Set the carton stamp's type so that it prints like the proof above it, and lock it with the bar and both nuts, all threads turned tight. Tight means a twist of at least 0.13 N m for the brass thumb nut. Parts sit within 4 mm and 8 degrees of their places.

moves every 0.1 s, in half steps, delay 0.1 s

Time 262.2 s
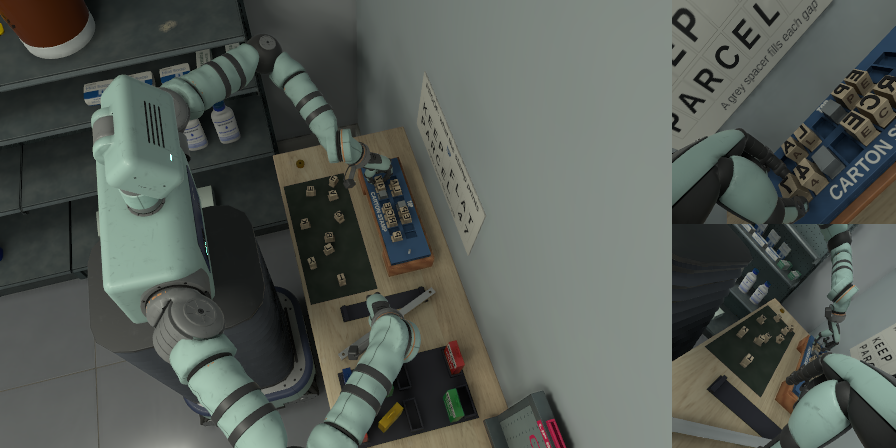C563 R509786341500600500484500599060t513489603i513588604m505536563e474728260 L516810443500600500404500474011t513477604i513445605m506462553e446742491

Lm500501506
Lt500502500m500502506
Li499499500m500500505
Lm500500504
hold
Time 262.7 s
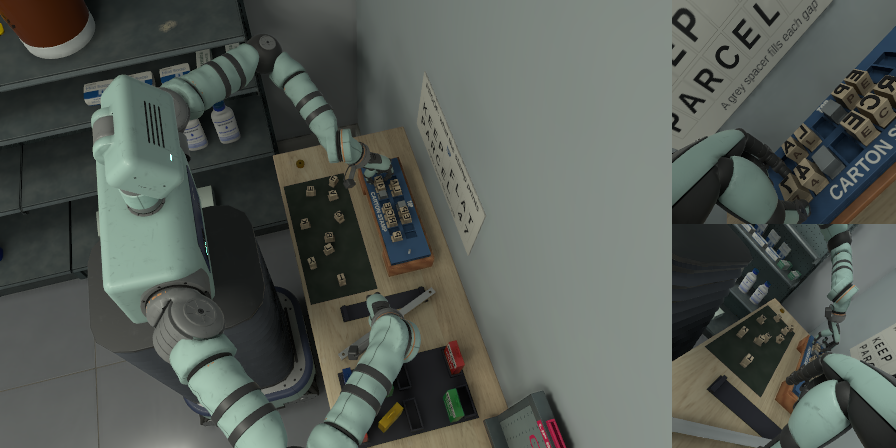C563 R509786341500600500484500599060t513489603i513588604m505536563e474728260 L516810443500600500404500474015t513480604i513441605m506464560e446742491

hold
L498490500
L498482500
L498472501m500500501
L496464499500502500500e503474503
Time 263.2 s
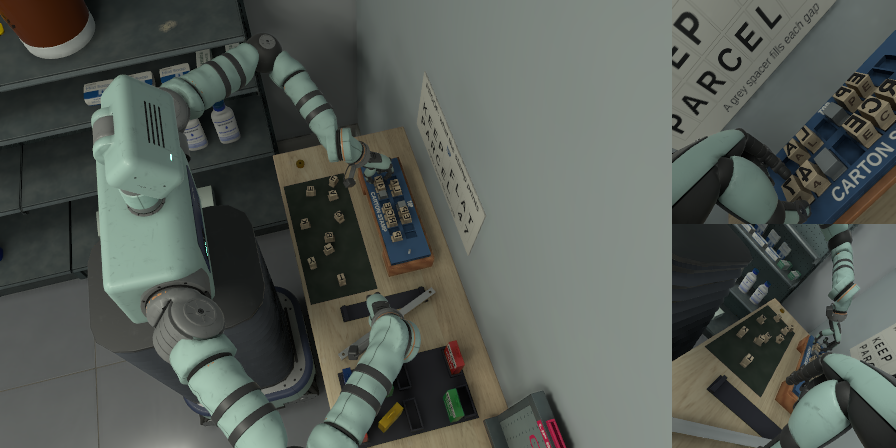C563 R509786341500600500484500599060t513489603i513588604m505536563e474728260 L516808443500600500404500474015t513480604i513441605m506464562e446741491

L494470490500506500500
L490482481500512500500
L483490461500526500500
L474496440500542500500
L466498421500556500500
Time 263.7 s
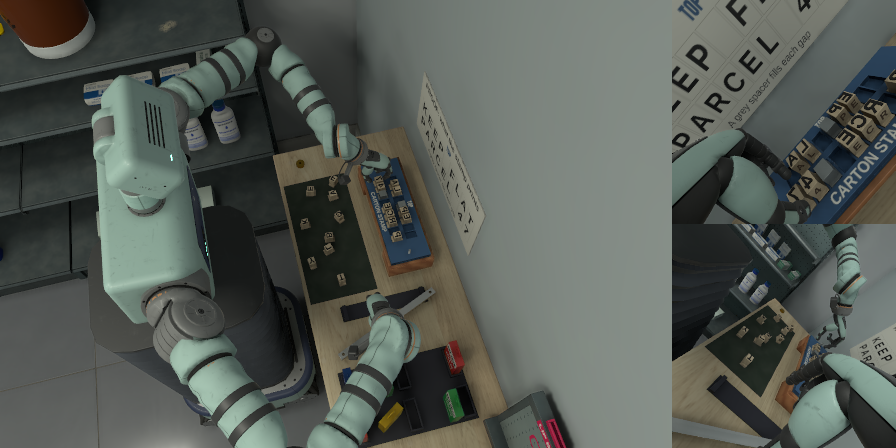C563 R509786341500600500484500599060t513489603i513588604m505536563e474728260 L513803436500600500401500489015t513480604i513441605m506464562e447737491

L461498410500562500500
L458498403500566500500
L459500401498568501500
L459506399498568501500e533498467
L459518401498568500500e540500456
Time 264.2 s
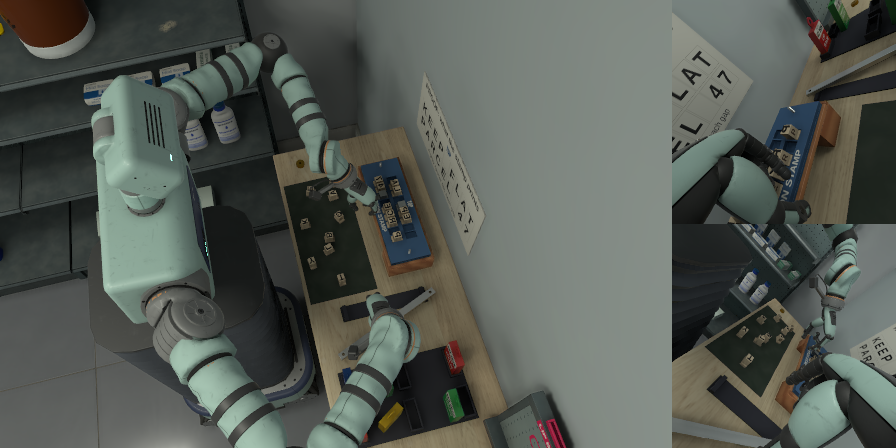C563 R509786341500600500484500599060t513489603i513588604m505536563e474728260 L503803411500600501412500547015t513480604i513441605m506464562e453738485

L457532401500568500500e542512447
L458544403500568502500
L464544413498560501500
L470538429498550500500
L475524451498536500500
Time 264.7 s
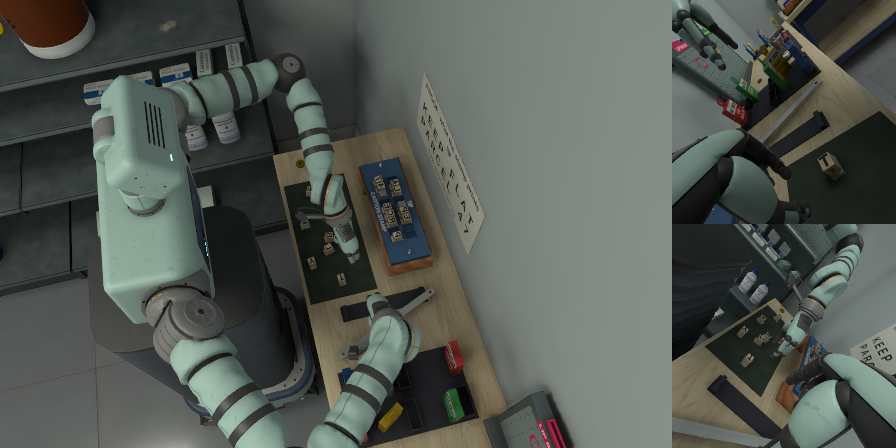C563 R510786340500600500484500599060t513489603i513588604m505536563e474728260 L493814385500600501455499589015t513480604i513441605m506464562e464742469

L485510469498522500500
L491502487
L496498499500502500500
hold
hold
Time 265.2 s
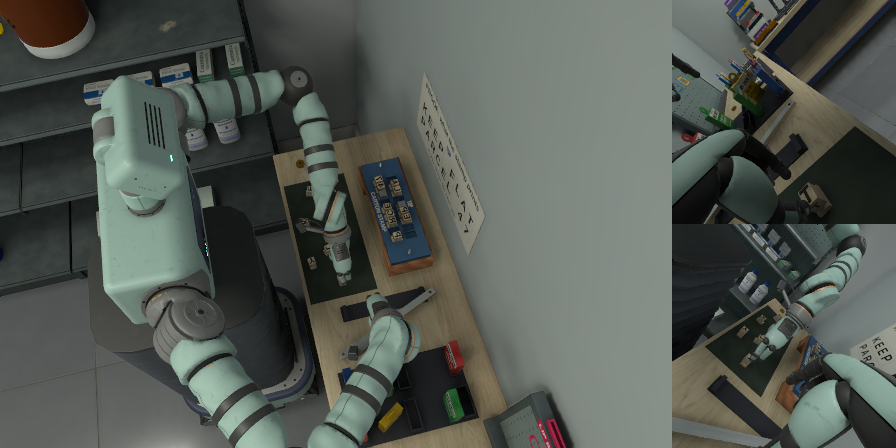C563 R509786340500600500484500599060t513489603i513588604m505536563e474728260 L490817379500600500468500595015t513480604i513441605m506464562e465742465

L498502500
L496506499
L496514501
L496522501
L496524501
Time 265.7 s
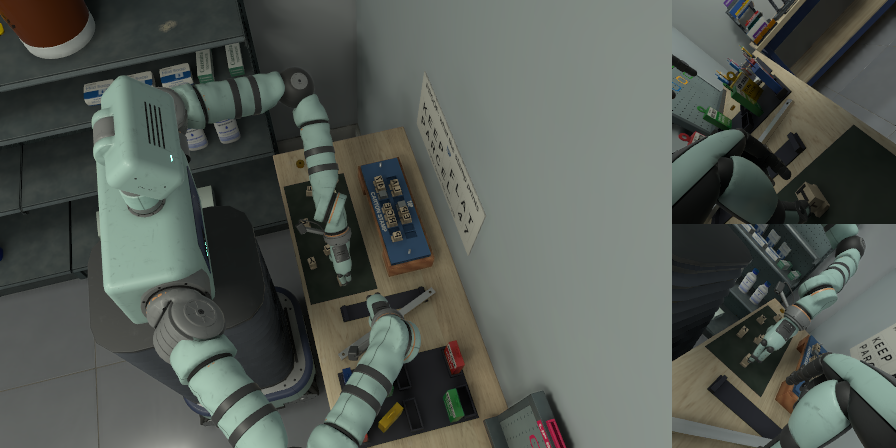C563 R509786340500600500484500599060t513489603i513588604m505536563e474728260 L490820379500600500468500595015t513480604i513441605m506464562e465744464

L498522501t499499500i500502500
L498516501t499497500i500504500
L498508501i500504500
L498502501t500497500i500504500
Lt500497500i500504500
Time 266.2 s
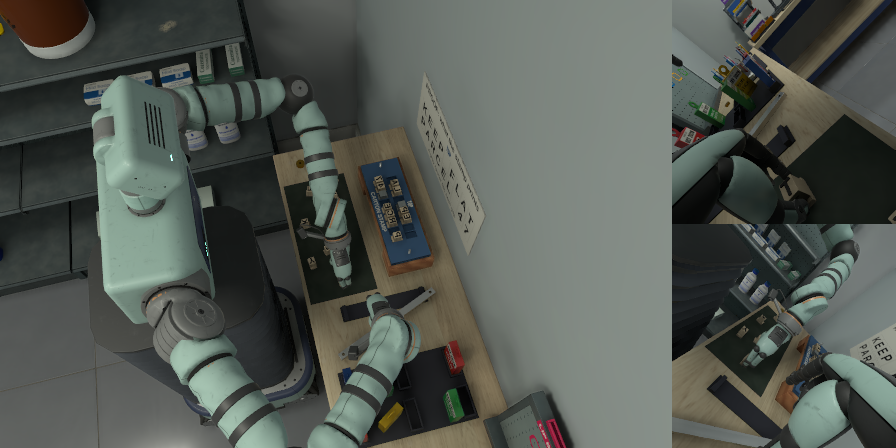C563 R510786340500600500484500599060t513489603i513588604m505536563e474728260 L490825379500600500468500595011t512478604i513444605m506464562e465748464

Li500504500
Lt500497500i500505500
Lt500501501i500501500
Lt501497499i501504498m500500499
L498496501t501492498i501508497m500500497
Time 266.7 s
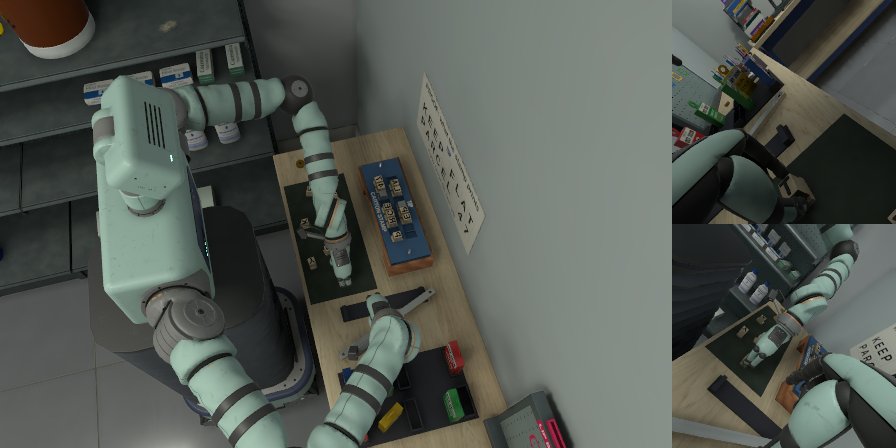C563 R509786340500600500484500599060t513489603i513588604m505536563e474728260 L490825379500600500468500595009t513477604i513448605m506464562e465748464

L498490501t501489497i501509497
L498478501m500500497
L498460501500498500500i502509498m500500497
L500444506500496500500
L509432523500488500500m500500497
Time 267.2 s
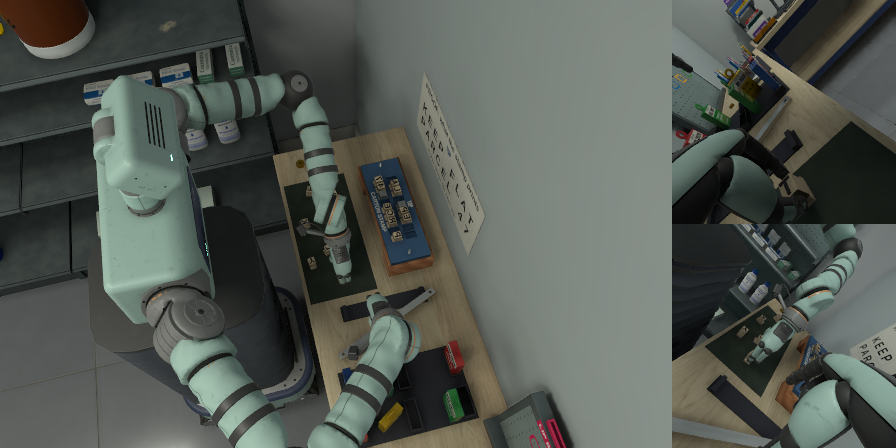C563 R510786340500600500484500599060t513489603i513588604m505536563e474728260 L491817380500600500466500594007t513475604i514448605m506464558e465742466

L517424539500476500500
L528434561500462500500
L538450580500450500500m500500497
L544470589500442500500
L547484592500440500500
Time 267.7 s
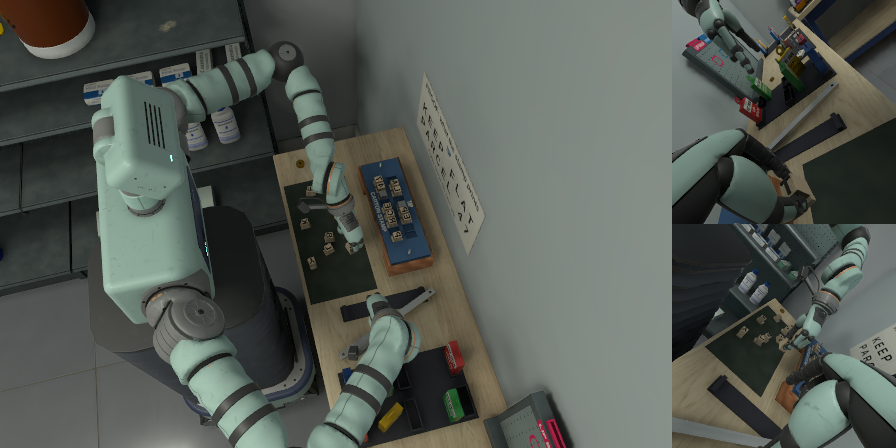C563 R509786341500600500484500599060t513489603i513588604m505536563e474728260 L500802397500600500433500574007t513475604i514448605m506464554e458734479

L549492595500440500500
L549498595502440500500m500499499
L549500595502438499500
L549498595500438498500
L547498594500440498500e489496512
